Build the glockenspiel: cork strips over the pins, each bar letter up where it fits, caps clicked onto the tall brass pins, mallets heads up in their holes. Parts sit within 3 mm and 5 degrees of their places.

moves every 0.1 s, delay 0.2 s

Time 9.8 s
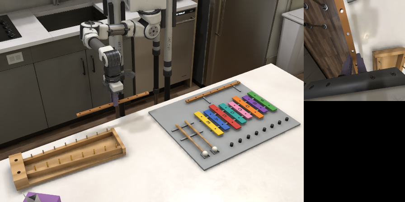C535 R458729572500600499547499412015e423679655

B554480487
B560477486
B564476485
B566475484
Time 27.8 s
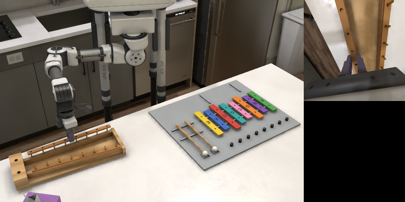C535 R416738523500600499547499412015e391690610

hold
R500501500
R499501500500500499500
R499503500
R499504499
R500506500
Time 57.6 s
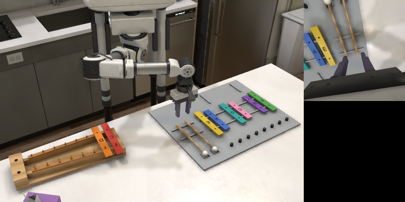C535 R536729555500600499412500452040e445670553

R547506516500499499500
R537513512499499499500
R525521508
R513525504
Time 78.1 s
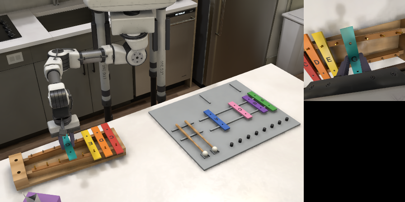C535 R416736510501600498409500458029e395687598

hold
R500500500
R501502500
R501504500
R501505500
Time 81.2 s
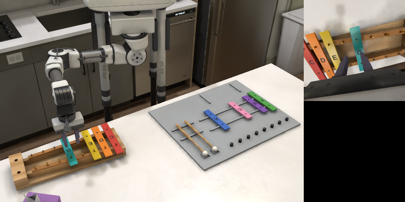C535 R422732512502600498409500458036e395686599

R553500523
R554501523
R554500523501500499503
R554500522
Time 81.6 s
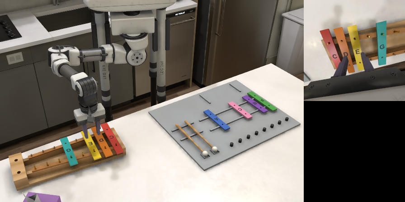C535 R442729521501600498410500457039e396683599

R555500522500499499500
R555500521e512496478
R554500521e516496474
R555500521e519494471
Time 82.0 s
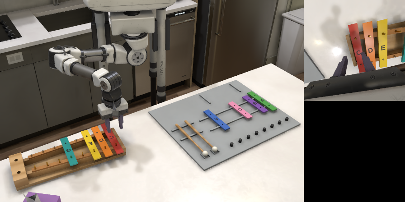C535 R464729530502600499410501457042e399681593

R555500521501499500500e523492468
R555500521
R554500521
R554500522500499499500
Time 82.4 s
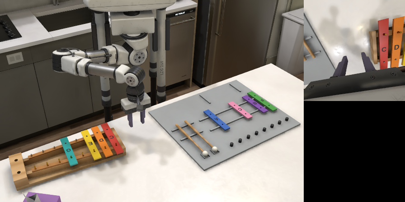C535 R486729539502600499410501456042e406679581

R553500523
R553500524
R553500524
R553500525
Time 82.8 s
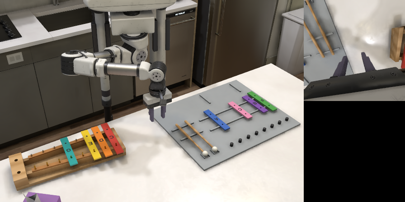C535 R508729548502600500411501455042e419674568

R553500526500499499500
R553500526
R553500525e556495479
R553500525
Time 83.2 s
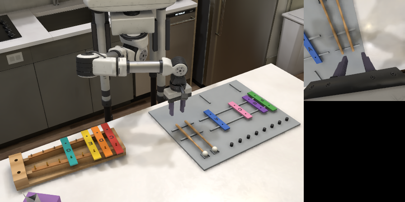C535 R529729558502600500411501454042e438669556

R553500524500499499500
R553499524
R553499524
R554500524
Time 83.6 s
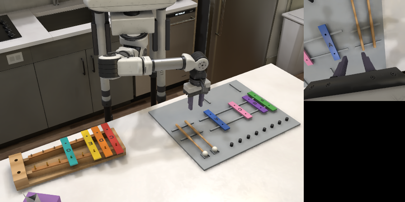C535 R551730568502600500411502454042e461667549

R554500524500499500500
R554500524
R553500523500499499500
R553500523
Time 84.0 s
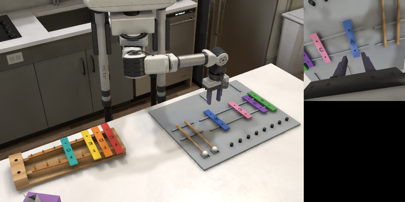C535 R572729578502600501412502453042e486665548

R553500523
R554499524
R554499523500499499500
R553499523
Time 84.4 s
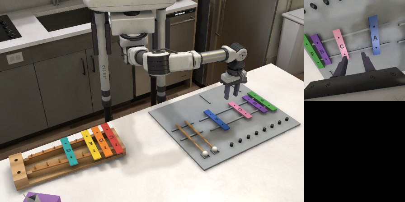C535 R594729588502600501412502452042e509666553

R553500523
R553500523
R550502522500499499500
R545505520
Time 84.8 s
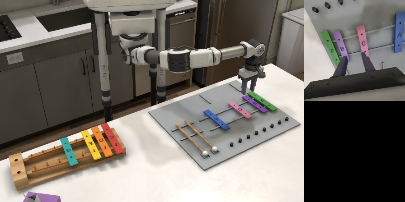C535 R615729597502600501413502451042e530668564

R536512515
R525520510
R514525504
R506524501
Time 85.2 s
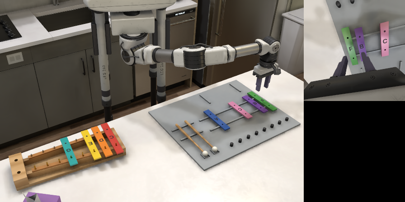C535 R633732606502600502413503451042e546673577

R502519500
R500513499
R500507499
R500503499
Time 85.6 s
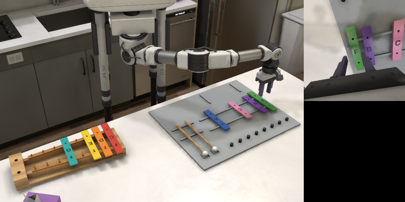C535 R637741607502600501413503451042e549678580

hold
hold
hold
R498506500499499501493
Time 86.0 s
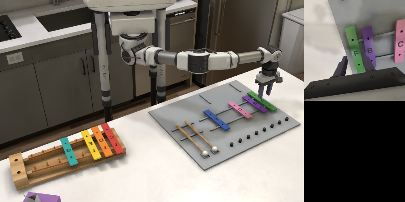C535 R637743607503600501413503451042e549679579

R497512499499499502500
R497517499499499502500
R498517499
R499514500
R499510499
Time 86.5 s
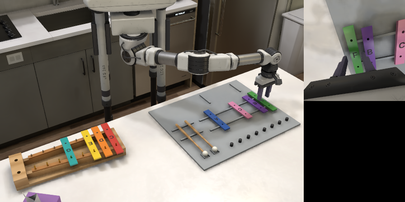C535 R636747606501600500414501450037e550681580

R500506500
R500504500
hold
R500501500
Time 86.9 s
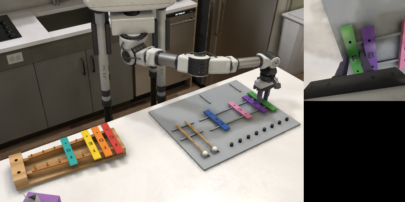C535 R636751606501600500414501450035e550683579

R500500500500500501484
hold
R500500500
hold
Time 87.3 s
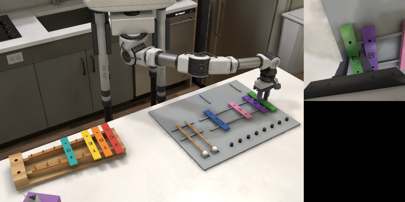C535 R636752606500600500414500450035e550683579

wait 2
R500499500
R500493500
R500486500
R500481500
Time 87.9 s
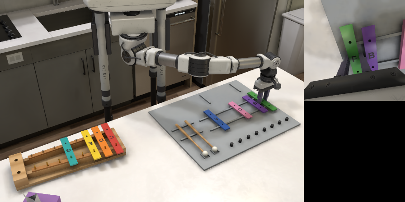C535 R636752606500600500414500450029e550683580

R500481500
R500485500
R500491500
R500496500
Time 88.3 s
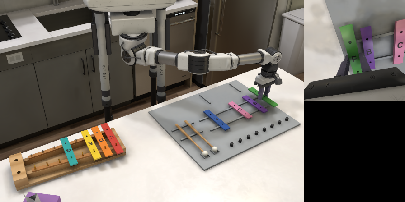C535 R636745606500600500414500450029e550680580

R500498500
hold
hold
hold
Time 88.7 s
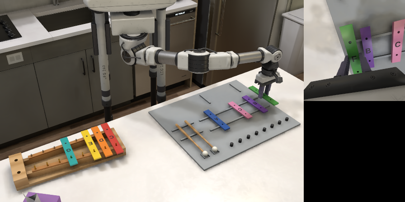C535 R636743606500600500414500450029e550679580

R499491500
R497481499
R488470495
R478468490500501500500
R463475484
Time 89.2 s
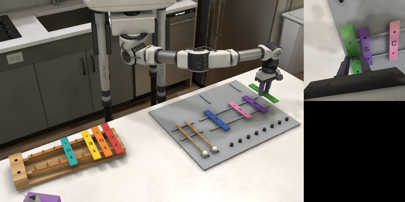C535 R635738606500600500414500450029e549677580

R453486479
R446496476e453490461
R445499476e451493464
R444501476500501501500e449494468
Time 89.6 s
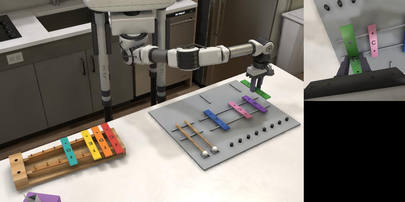C535 R620729599501600500413500450029e537670570

R445501476
R445500476
R445500476
R444500476501501500500
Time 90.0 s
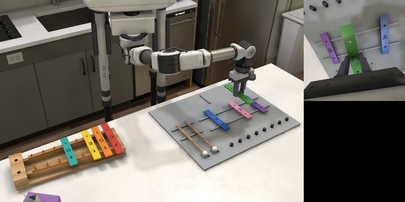C535 R598729590501600499413500451029e517667557

R444501476e442501485
R445501476500501501500e442516484
R445501476e442518488
R446501475500501501500e440514494
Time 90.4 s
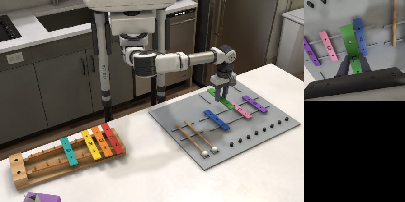C535 R575729580501600499412501452029e493665549

R446499474
R446500473
R447500472
R447500472501501500500
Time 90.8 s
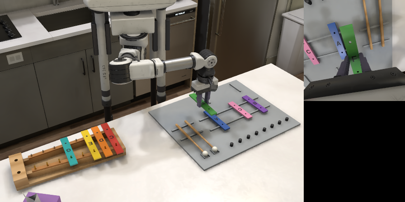C535 R554729570501600499412500453029e469671547

R447500472
R447500472e445503523
R447500472e449502526
R447499473500501501500
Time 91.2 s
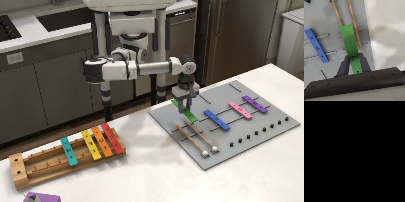C535 R532729558501600500411501454029e445673552

R446500474
R445500476
R445500478500501500500
R444499480
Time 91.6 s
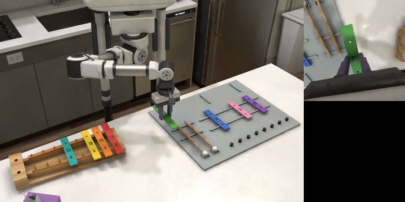C535 R511730548501600499411501454029e424675563

R444500480
R443500481e470511535
R443500481500501501500e474511533
R444500481e478510531
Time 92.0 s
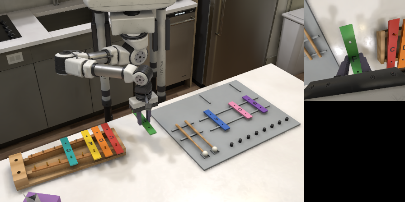C535 R488729539501600499411501455029e409679578

R444499480500501500500e482509528
R445500480
R444500478500501500500
R445500478
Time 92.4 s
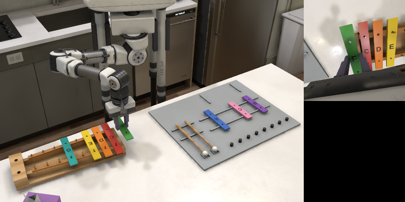C535 R466729531502600499410501456029e399684590

R447499477
R450499478
R454500480
R461503484500501500500
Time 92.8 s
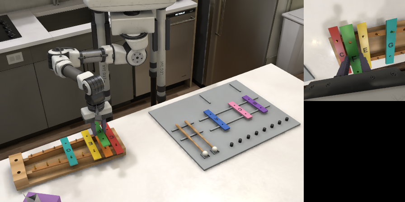C535 R444729522502600499410501457029e396686598

R468506486
R479511490
R488514494499500501500
R495513498
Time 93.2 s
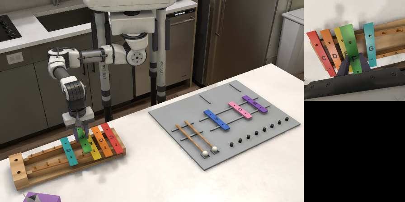C535 R429731516502600499409501458029e395687599

R498509499
R500505500
hold
hold
